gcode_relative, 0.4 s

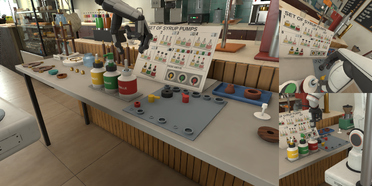R 584 -118 202, 2 -1 -100, 69 -72 2, 57, tips 21 28 176, 33 106 178, 9 105 178, -14 57 94, -30 55 84. Base. Camera 19 -576 338, 73 55 -41, 59 -81 -4

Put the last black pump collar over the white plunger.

G91 G1 X15.4 Y-29.2 Z-8.4 A0.1 B0.1 C16.0 S57.0
